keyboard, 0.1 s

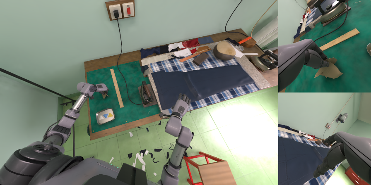R 271 638 177, 28 84 47, 46 -55 70, 96, tips 15 -12 123, 26 105 124, 5 106 125, -16 106 122, -40 102 103. L -316 819 312, -7 100 -4, -86 -8 -50, 0, tips 15 -38 126, 21 -51 126, 5 -51 126, -11 -47 121, -28 -48 109. Base. Camera 883, 0 93 36, 100 0 0

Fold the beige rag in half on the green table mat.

L> a9 r6 s3 k1 e1 j2
